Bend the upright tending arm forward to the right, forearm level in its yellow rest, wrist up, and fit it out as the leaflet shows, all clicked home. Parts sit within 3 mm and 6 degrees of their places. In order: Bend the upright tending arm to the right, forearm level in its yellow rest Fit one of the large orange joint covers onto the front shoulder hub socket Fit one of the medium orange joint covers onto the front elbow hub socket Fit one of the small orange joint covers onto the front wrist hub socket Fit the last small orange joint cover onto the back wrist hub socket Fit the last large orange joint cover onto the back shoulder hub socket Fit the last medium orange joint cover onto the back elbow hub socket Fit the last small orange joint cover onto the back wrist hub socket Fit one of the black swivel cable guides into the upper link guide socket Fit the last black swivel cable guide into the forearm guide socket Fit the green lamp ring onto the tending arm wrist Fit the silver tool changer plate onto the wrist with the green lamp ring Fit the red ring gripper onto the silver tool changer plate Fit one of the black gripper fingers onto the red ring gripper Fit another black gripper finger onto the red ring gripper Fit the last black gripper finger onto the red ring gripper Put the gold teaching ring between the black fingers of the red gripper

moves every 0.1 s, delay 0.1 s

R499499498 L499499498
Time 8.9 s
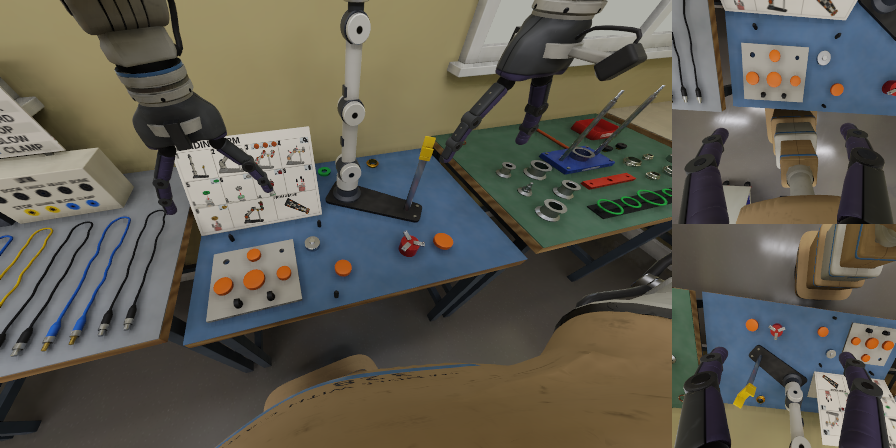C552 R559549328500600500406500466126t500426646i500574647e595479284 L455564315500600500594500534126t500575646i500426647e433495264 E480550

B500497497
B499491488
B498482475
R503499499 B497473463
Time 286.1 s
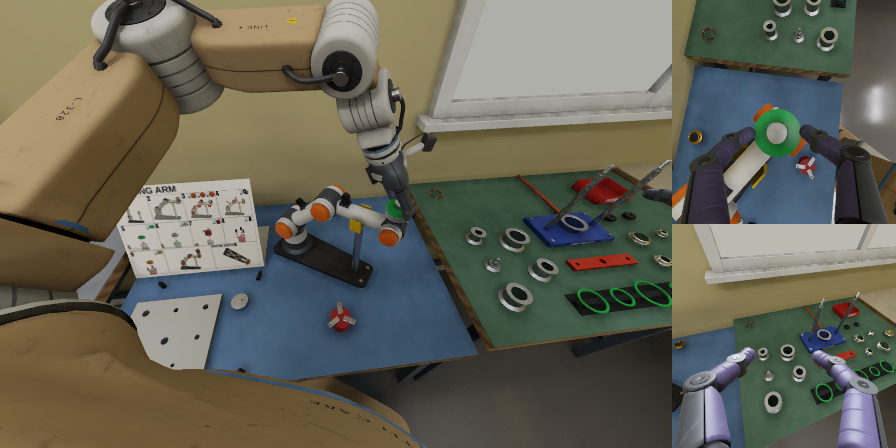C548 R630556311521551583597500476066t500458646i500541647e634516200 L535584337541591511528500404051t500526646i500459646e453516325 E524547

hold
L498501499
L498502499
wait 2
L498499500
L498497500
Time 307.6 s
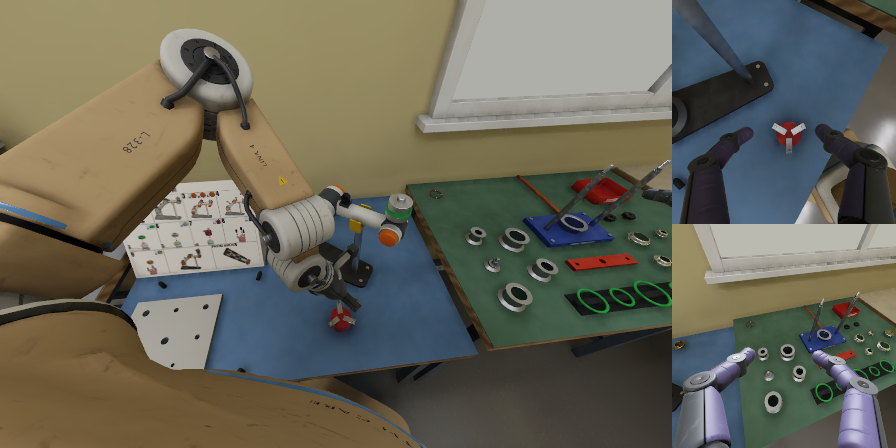C548 R630556311521551583597500476066t500458646i500541647e634516201 L504632310533591527562500422072t500545646i500456647e459532327 E524547

L490546488e481568506
L495539490500501500500e482553502
L498526493
L499511497
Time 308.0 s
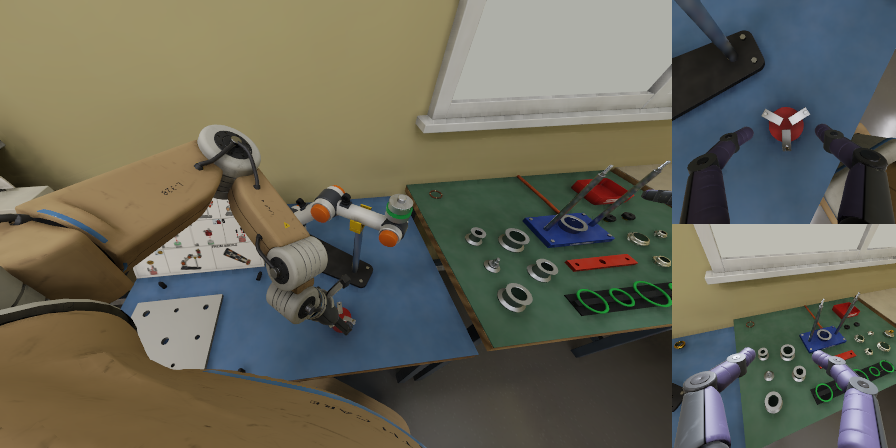C548 R631556311521551583597500476066t500458646i500541647e634516200 L502649306533591526561501421072t500545646i500456647e454554328 E524547

hold
hold
hold
hold
hold
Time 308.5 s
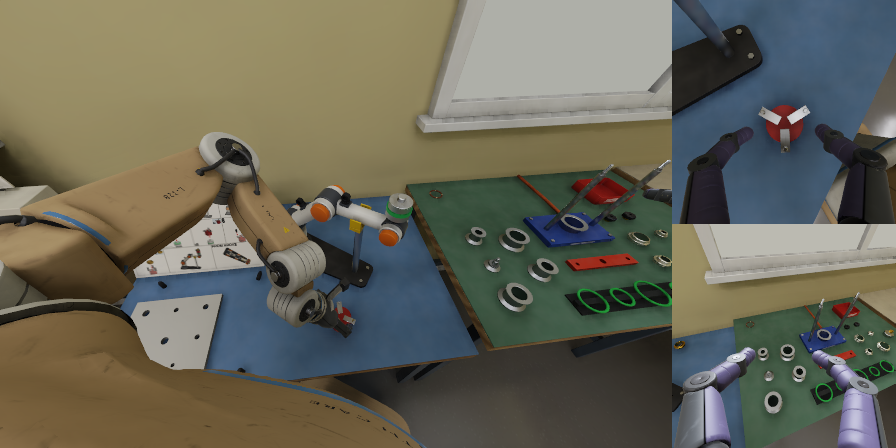C548 R631556311521551583597500476066t500458646i500541647e634516201 L502649306533591526561500421072t500545646i500456647e453555328 E524547

L500498499
L501497499
hold
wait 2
L500508500
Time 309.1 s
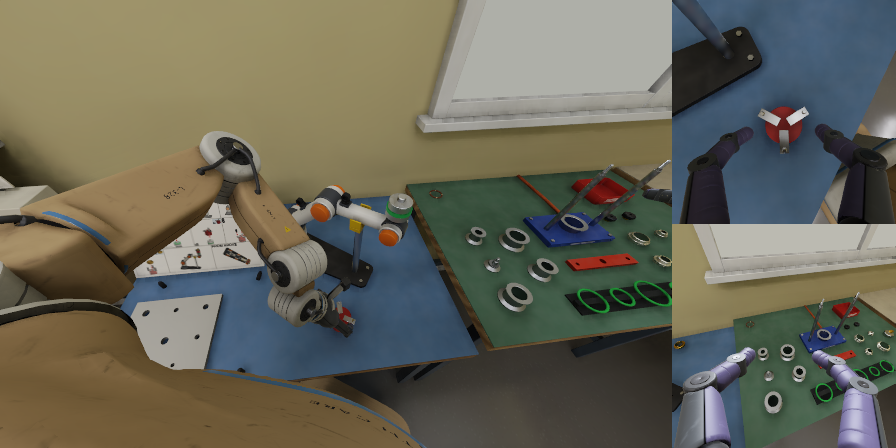C548 R631556311521551583597500476066t500458646i500541647e634516201 L502649306533591526561500421072t500545646i500456647e454555328 E524547

L501516501e488518499
L501519501e484523498
L501519501e488519498
L501517501
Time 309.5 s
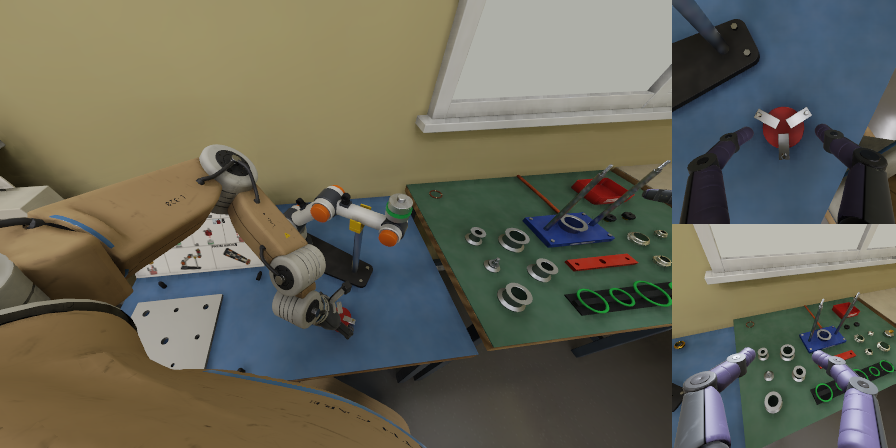C548 R631556311521551583597500476066t500458646i500541647e634516201 L503656306533591526561501421072t500545646i500456647e450563327 E524547

L501512501
L501509501e495508498
L500507500e493509498
L499504500
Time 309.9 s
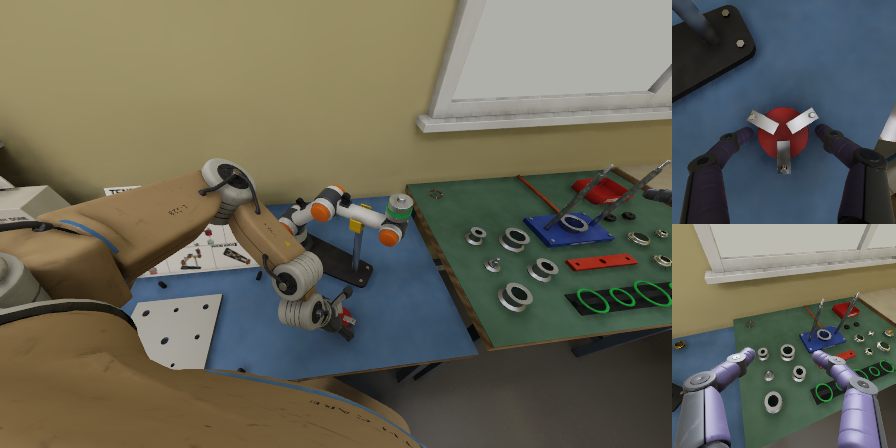C548 R631556311521551583597500476066t500458646i500541647e634516201 L504662307533591526561501421072t500545646i500456647e448567326 E524547

L499501499
hold
hold
Lt500495500i500505500
L500499499499501499500
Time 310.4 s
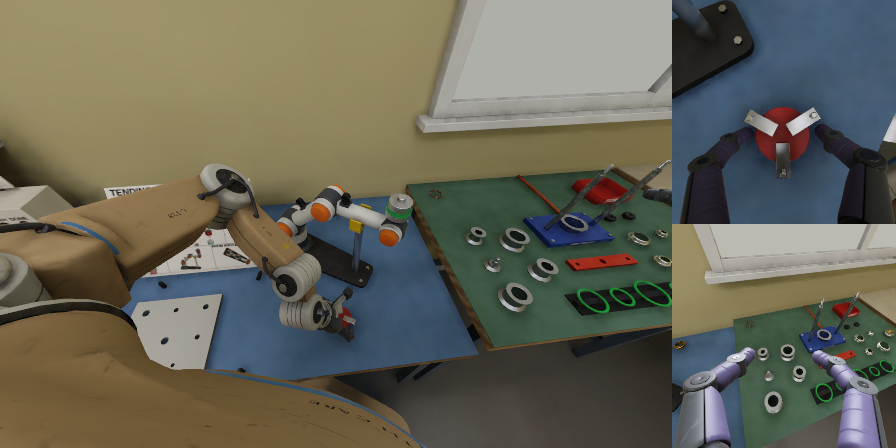C548 R631556311521551583597500476066t500458646i500541647e634516201 L504663307533591526561500421072t500545646i500456647e448568326 E524547

Lt500495500i500505500
L499498500500500500500t500495500i500505500
Lt500495500i500505500
Lt500495500i500505500
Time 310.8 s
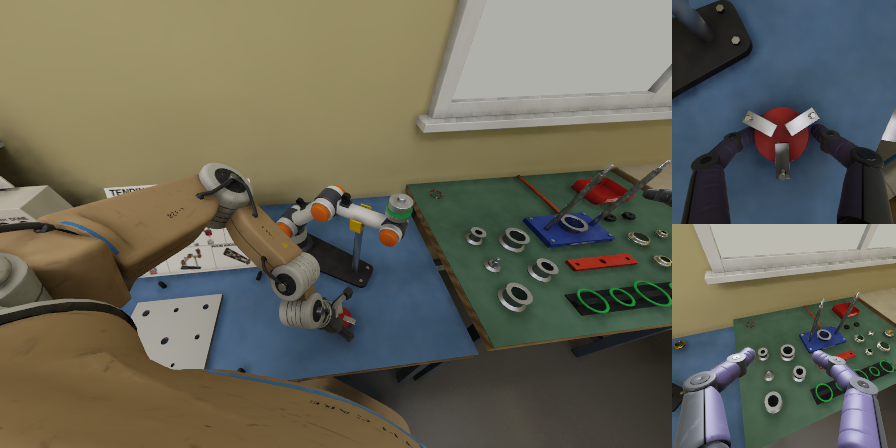C548 R631556311521551583597500476066t500458646i500541647e634516200 L504663307534591525561500420060t500538646i500462647e448567326 E524547

Lt500495500i500501500
Lt500495500
Lt500499500i500502500
Lt500493499i500513498
L499495500t500487497i500523495
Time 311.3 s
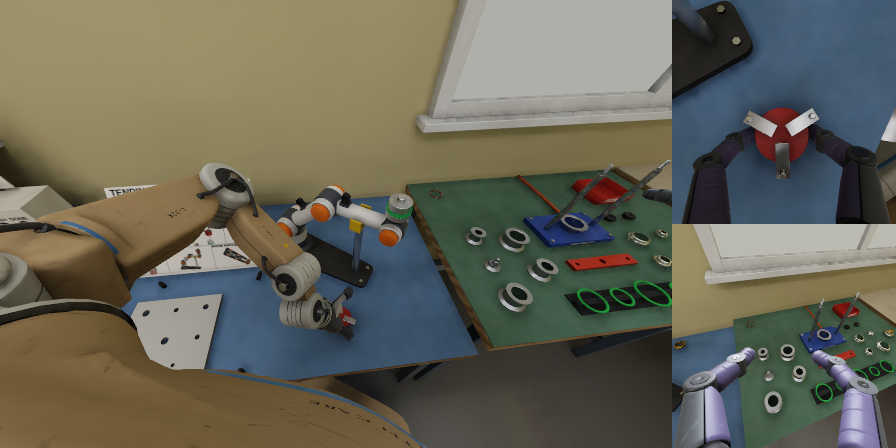C548 R631556311521551583597500476066t500458646i500541647e634516201 L504663307534591525561500420054t500534646i500463647e448567326 E524547

L499490499t500482495i500529492
L499487499i500527493
L499485500t500480494i500528492
L499482501t500481495
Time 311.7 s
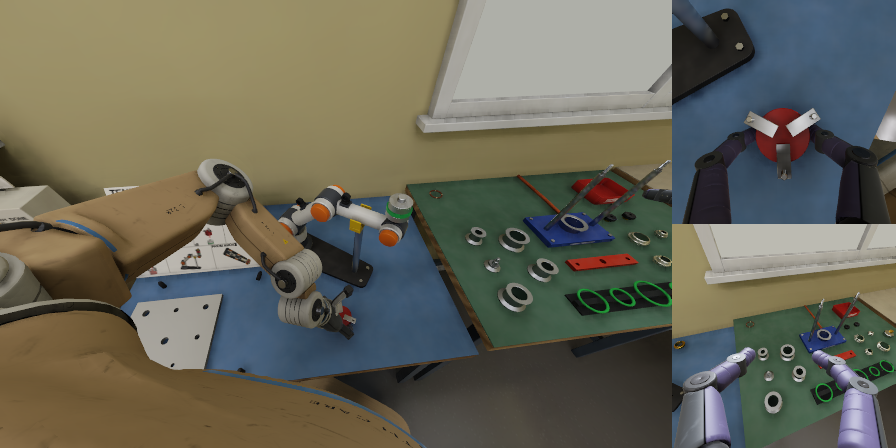C548 R631556311521551583597500476066t500458646i500541647e634516200 L504658307534591525561500420051t500533646i500465646e448565327 E524547

L499479501
L499473501
L499467502500501500500
L501459504
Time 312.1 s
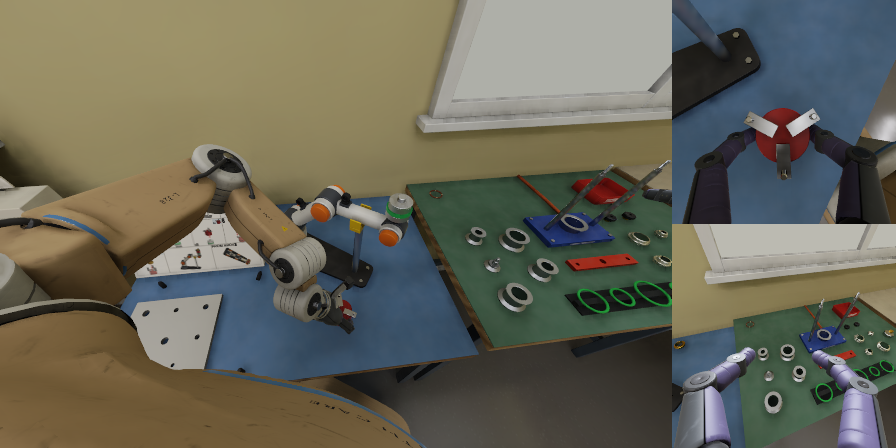C548 R631556311521551583597500476066t500458646i500541647e634516200 L504647308534591525560499420051t500533646i500465646e449557329 E524547

L502453507501502501500
L502450509501503502500
L503448511501503502500
L503447513501503502500e493450499
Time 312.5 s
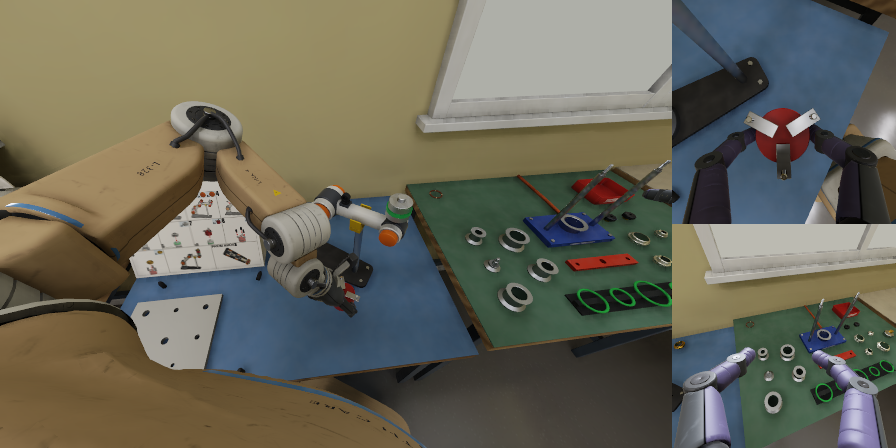C548 R631556311521551583597500476066t500458646i500541647e634516200 L505626312534591525557501418051t500533646i500465646e450539330 E524547

L504449514501503502500e488454497
L505449515501504502500e485460495
L506448516500505502500e482463493
L507449517500505502500
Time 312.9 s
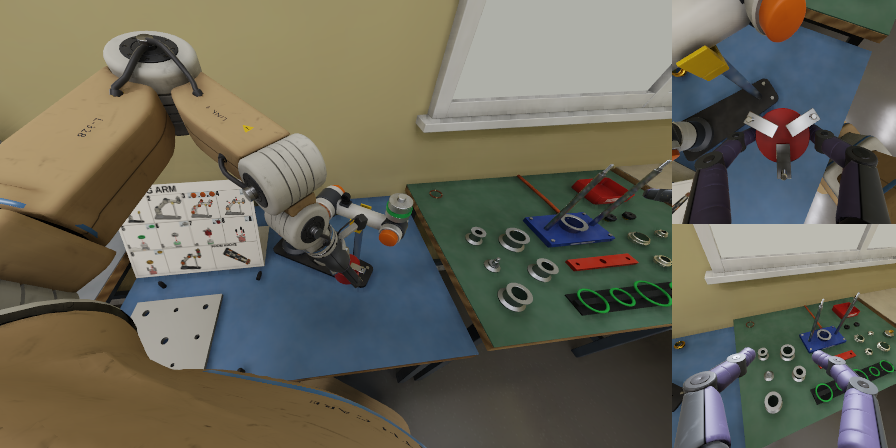C548 R631556311521551583597500476066t500458646i500541647e634516200 L508605318533591524552504415051t500533646i500465646e444520328 E524547

L508449518500505502500
L509449519501505501500
L510450519501506501500
L511452519500507502500e498476488
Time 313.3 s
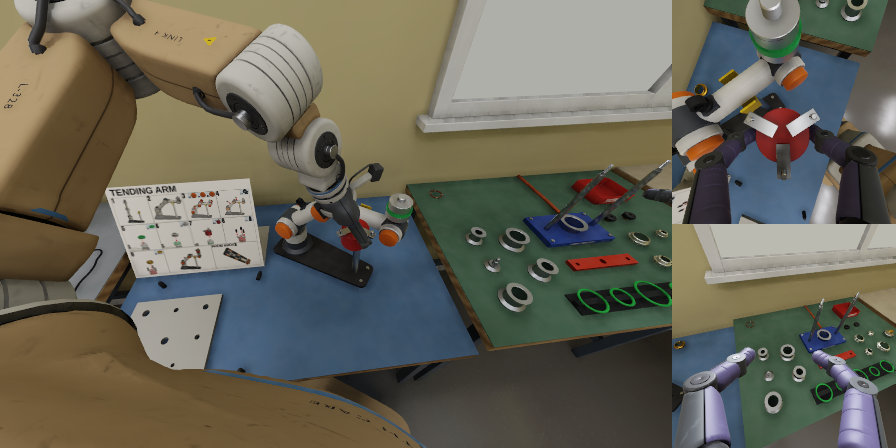C548 R631556311521551583597500476066t500458646i500541647e634516200 L512584327532592522545505411051t500533646i500465646e439509324 E524547

L512452520500508502500e503472484
L515453521500509501500e508474484
L517455523500510500500e514480486
L519461523499512499500e519487489
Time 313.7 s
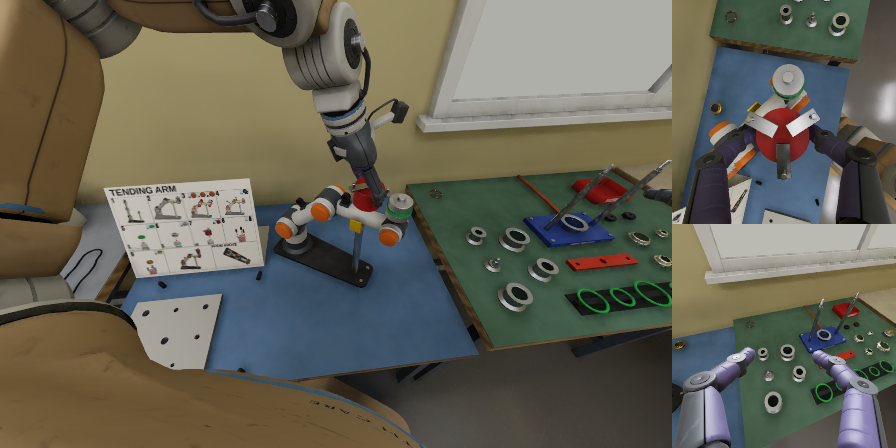C548 R631556311521551583597500476066t500458646i500541647e634516200 L519564336533593516532505405051t500533646i500465646e442498318 E524547

L521470521498514498500e523490490
L523489514498515496500e521497495
L524506505499515495500
L522516495499512495500
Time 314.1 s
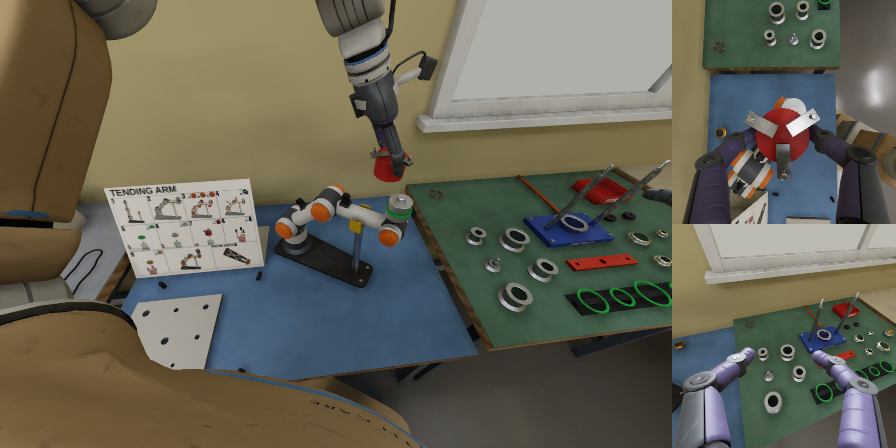C548 R631556311521551583597500476066t500458646i500541647e634516200 L529559342539592505510501401051t500533646i500465646e450497315 E524547

L518517489499508496500
L510511491499505498500
L503504496500502499500
hold
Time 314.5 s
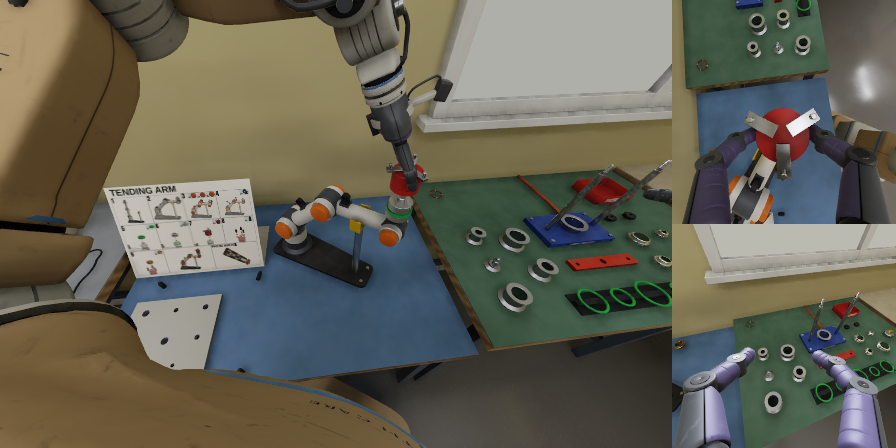C548 R630556311521551583597500476066t500458646i500541647e634516200 L535564339542591501502500400051t500533646i500465646e452501317 E524547

hold
L497498499
hold
L498501499
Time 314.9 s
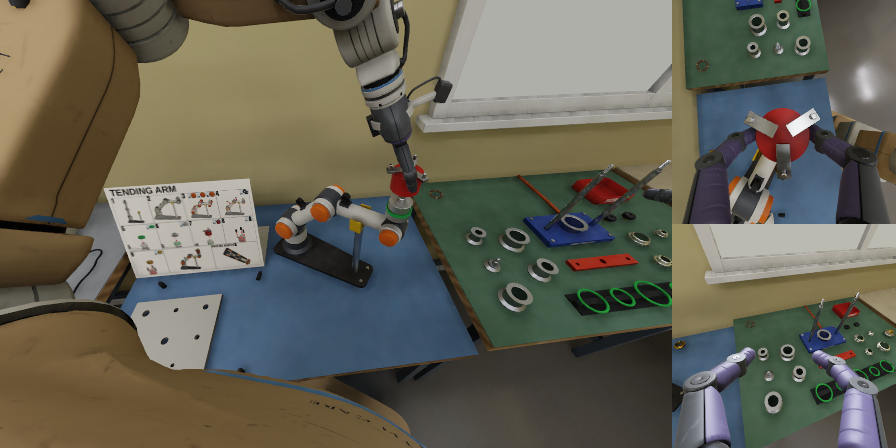C548 R630556311521551583597500476066t500458646i500541647e634516200 L535564339542591501502500400051t500533646i500465646e452501317 E524547

L498508498
L498511498499500501500
L498508499
L498506499
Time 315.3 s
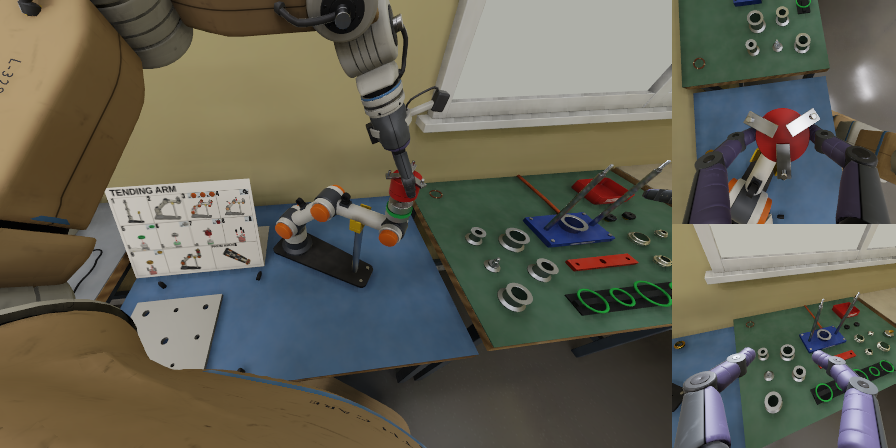C548 R630556311521551583597500476066t500458646i500541647e634516200 L535568338541591500502499400051t500533646i500465646e452503318 E524547

L498505499
L498503499
L498501499
hold
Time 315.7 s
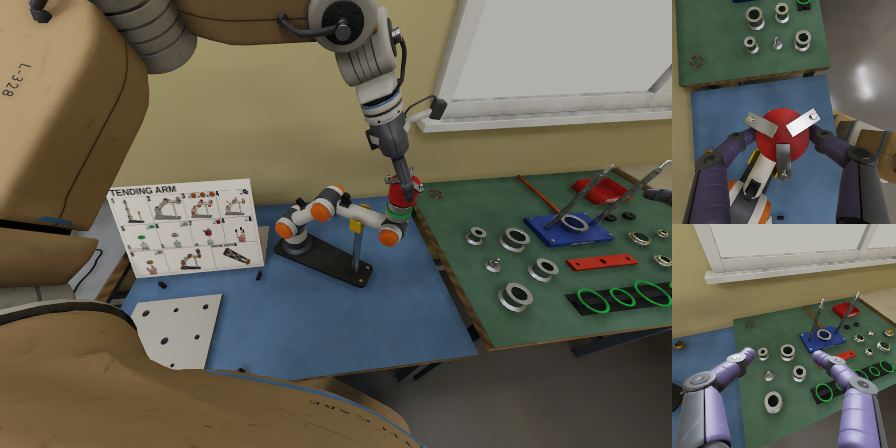C548 R630556311521551583597500476066t500458646i500541647e634516200 L535571338541591500502499400051t500533646i500465646e452504319 E524547

hold
hold
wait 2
L497498499
hold
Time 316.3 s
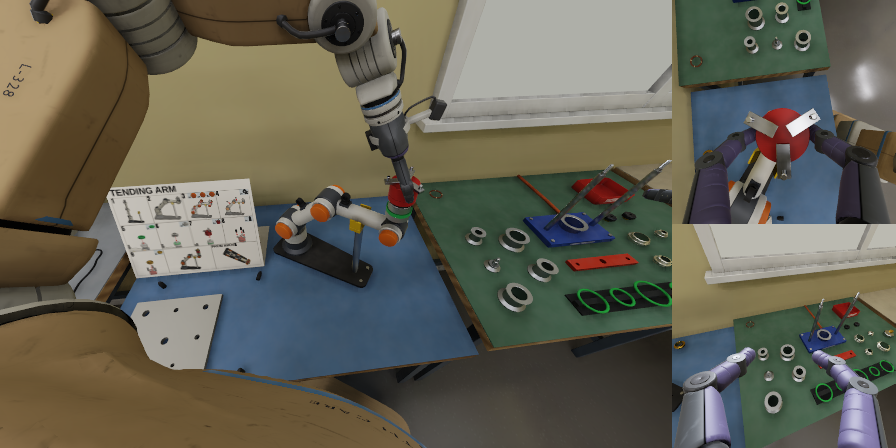C548 R630556311521551583597500476066t500458646i500541647e634516200 L535571338541591500502499400051t500533646i500465646e452504319 E524547

hold
hold
L498502499t500476493i500535489
L498505499t500475492i500537488
L498506499i500537487
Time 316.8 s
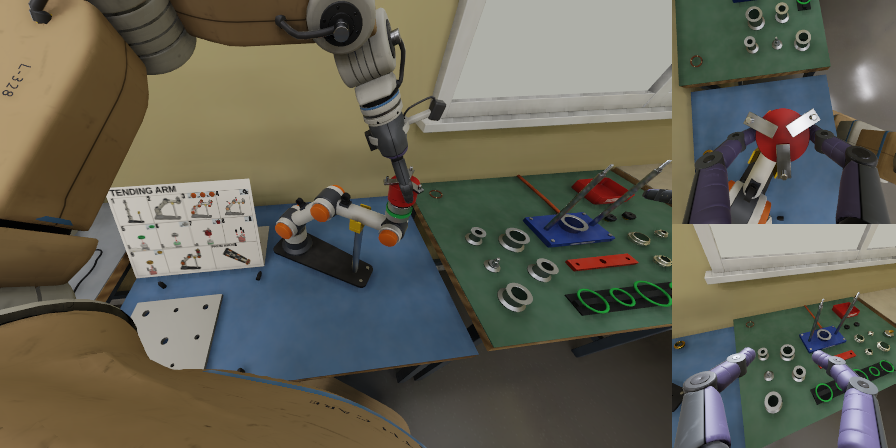C548 R630556311521551583597500476066t500458646i500541647e634516200 L535571338542591500502499400050t500533646i500465646e452504320 E524547

L498506499
hold
hold
hold
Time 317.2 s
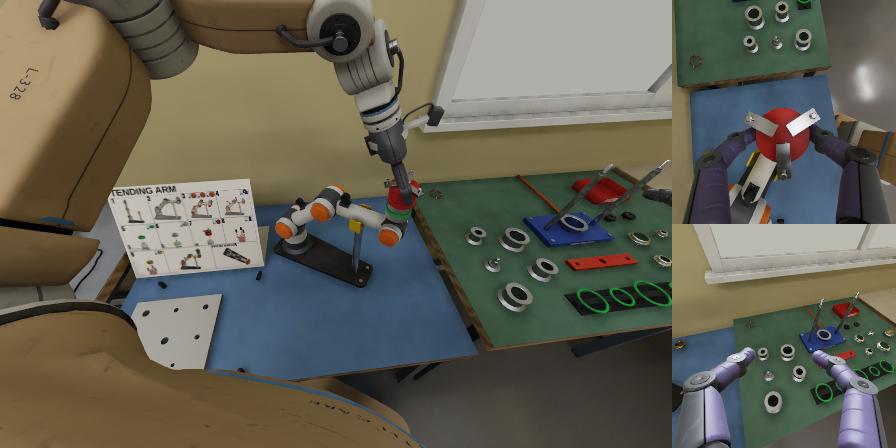C548 R630556311521551583597500476066t500458646i500541647e634516201 L535573339542591500502499400050t500532646i500466646e452505320 E524547

L496499499
L496496499
hold
hold
Lt500480495i500529492
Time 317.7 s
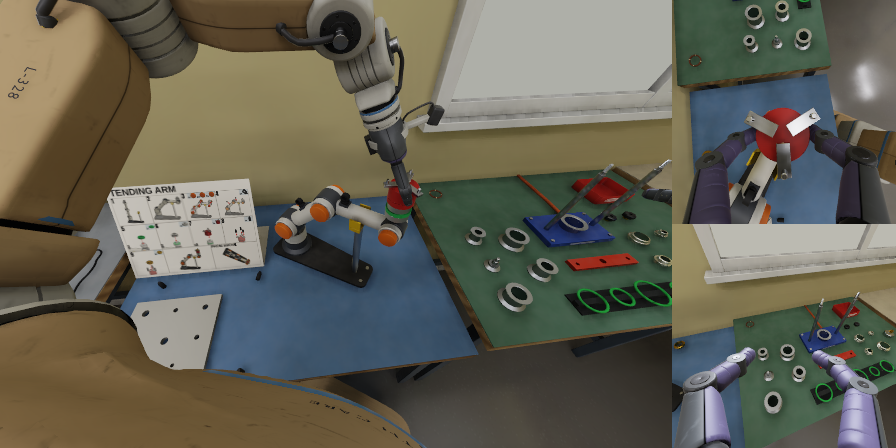C548 R630556311521551583597500476066t500458646i500541647e633516200 L534573338542591500502499400050t500533646i500466646e451505320 E524547

Lt500493499i500510499
Lt500501500i500499500
L497497499t500503500i500497500
Lt500505500i500495500
Lt500512500i500489500
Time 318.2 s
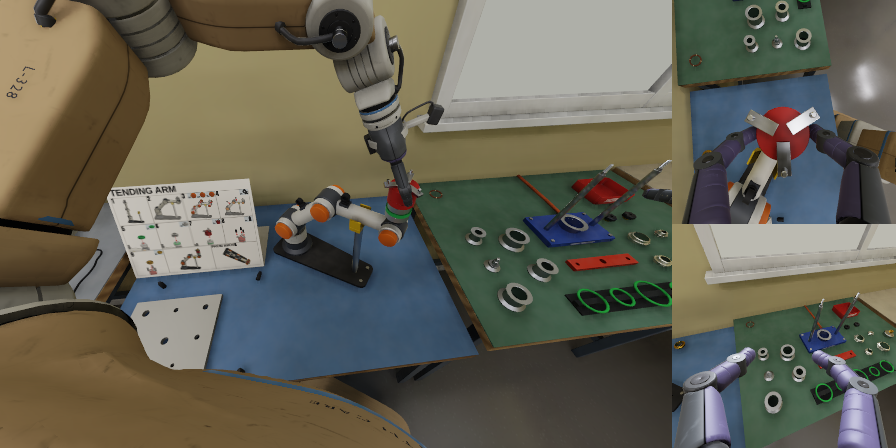C548 R630556311521551583597500476066t500458646i500541647e634516200 L534572338542591500502499400057t500536646i500462647e451504320 E524547

Li500491500
Lt500507500i500495500
hold
hold
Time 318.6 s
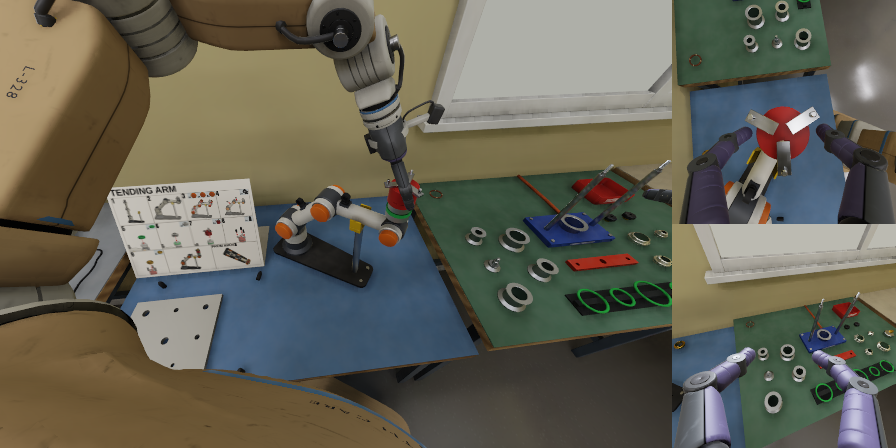C548 R631556311521551583597500476066t500458646i500541647e634516200 L534572338541591500502499400075t500546646i500455647e452504320 E524547

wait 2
L498498499
L498494499
L497490499
L496488499
L496487500
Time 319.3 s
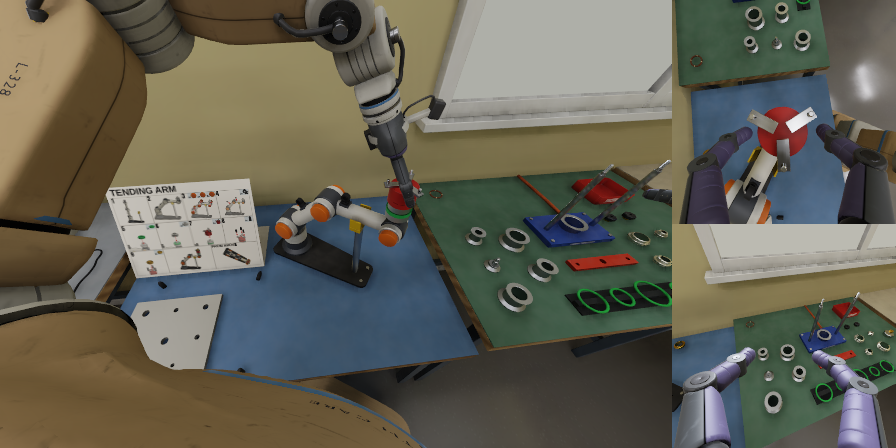C548 R630556311521551583597500476066t500458646i500541647e634516200 L534569338542591500502499400075t500546646i500455647e451503319 E524547

L496486500
L496483500499500500500
L497478500498500499500
L497474502497499499500e506486489
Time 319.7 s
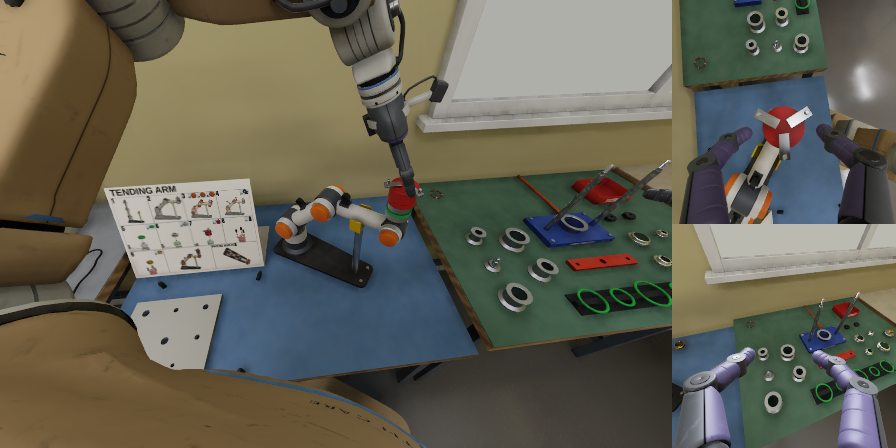C548 R631556311521551583597500476066t500458646i500541647e634516200 L533562339542591499502498400075t500546646i500455647e451500317 E524547

L498467506493498499500e511483484
L498462510490496498500e516485483
L496465513489491498500e514492488
L492473514489487498500e511498495
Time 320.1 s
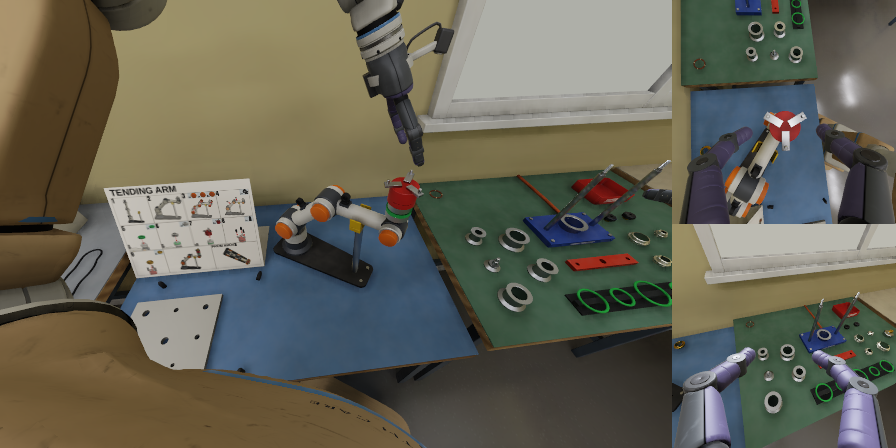C548 R631556311521551583597500476066t500458646i500541647e634516201 L533548343544589490509485402075t500546646i500455647e455493311 E524547

L487483514490484499500e504502501
L483494512492483500500e496503504
L479501510494482501500
L477506508495482501500
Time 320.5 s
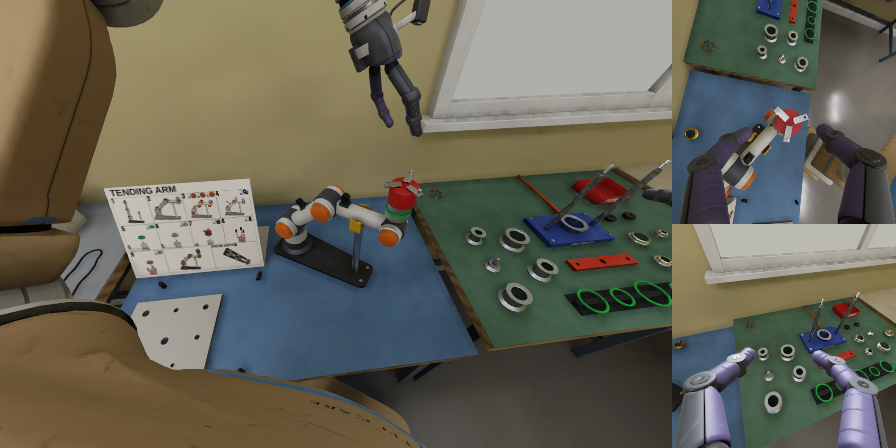C548 R630556311521551583597500476066t500458646i500541647e634516200 L527544348547588491533473410075t500546646i500455647e452494312 E524547

L475510507495482501500
L472514507496482502500
L470518507496481502500
L468521506496481502500
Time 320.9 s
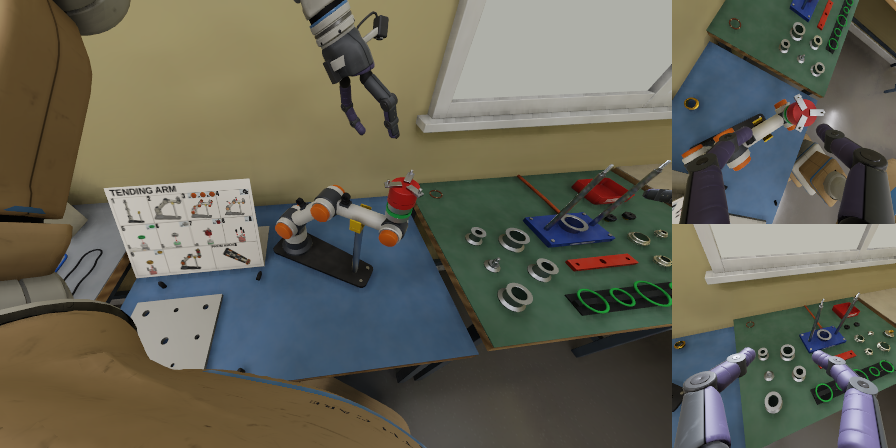C548 R631556311521551583597500476066t500458646i500541647e634516200 L516550352547588498557468424075t500546646i500455647e439496316 E524547

L466524505497482501500
L464526504497482502500e466520510
L462528503497482502500
L460531502497481502500
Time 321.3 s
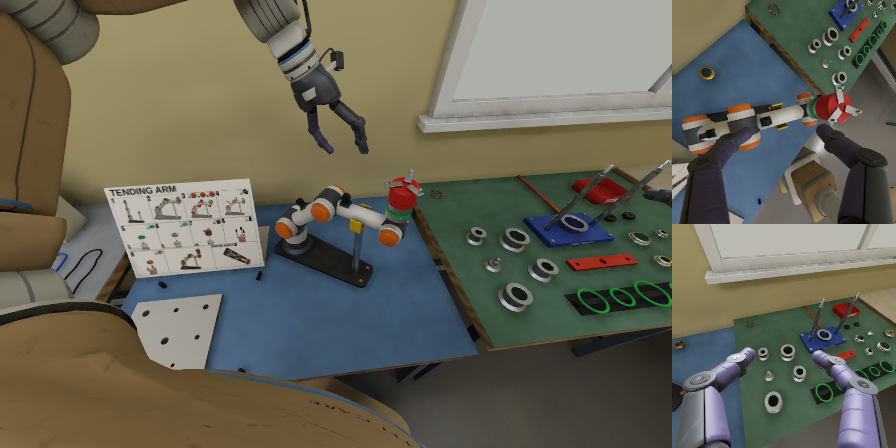C548 R631556311521551583597500476066t500458646i500541647e634516200 L501562355545589506576466445075t500546646i500455647e423504320 E524547

L459533501497481502500
L457534500497482502500
L458532499497483501500
L457534498497483501500
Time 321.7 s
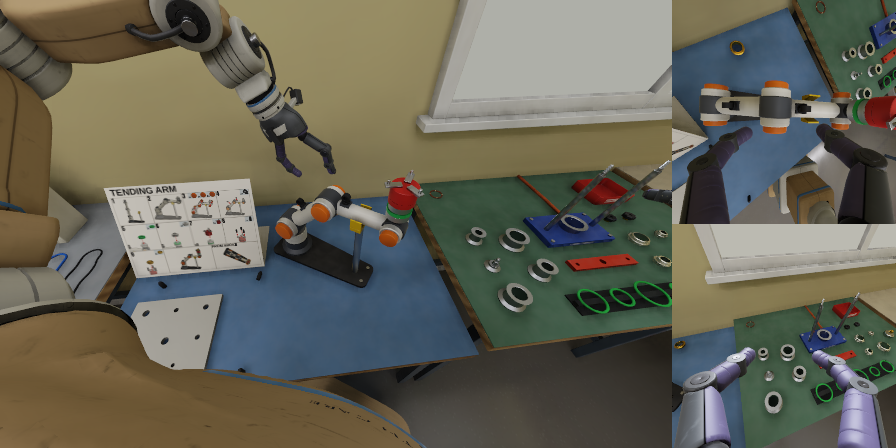C548 R631556311521551583597500476066t500458646i500541647e634516200 L483577356540591514589466469075t500546646i500455647e407514319 E524547

L457534497497484502500
L457533496497485502500
L457532496497485502500
L457532495497485502500
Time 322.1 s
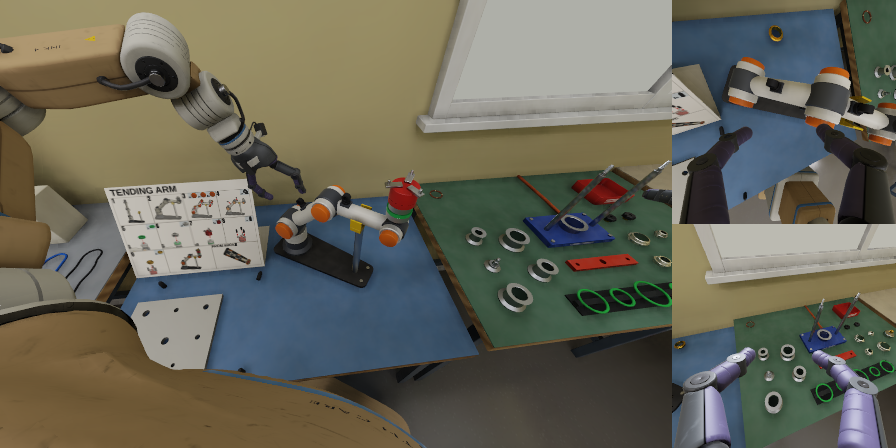C548 R631556311521551583597500476066t500458646i500541647e634516200 L465592355534592519594467492075t500546646i500455647e394524314 E524547

L458531494497485502500
L456532494497485503500
L456531493497485503500
L456530493497486503500
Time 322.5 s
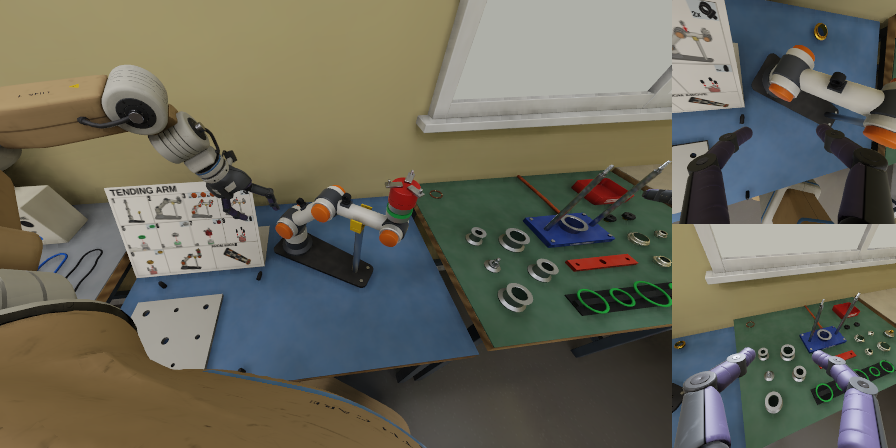C548 R631556311521551583597500476066t500458646i500541647e635516200 L446606353527594521594470515075t500546646i500455647e384533307 E524547

L456530492497486503500
L455530491498485503500
L455529491498485504500
L456527491498486504500
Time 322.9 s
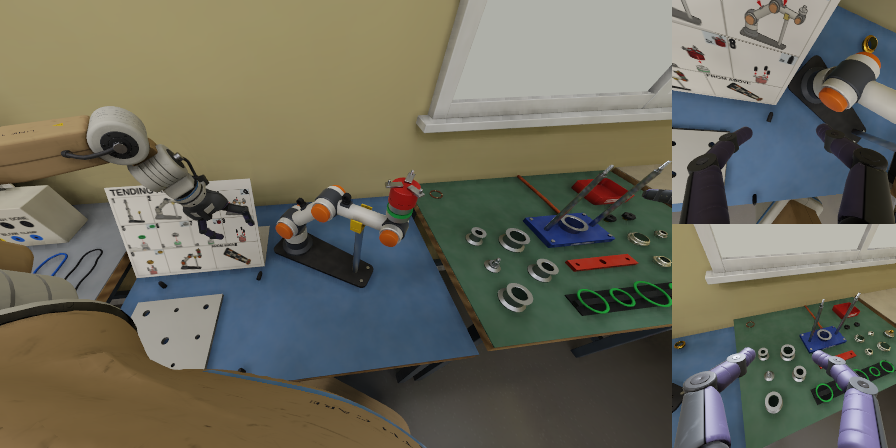C548 R631556311521551583597500476066t500458646i500541647e635516201 L427619350518596522590475536075t500546646i500455647e377540298 E524547

L456527490498485504500
L455527489498485505500
L455526489498485506500
L455526489498484506500
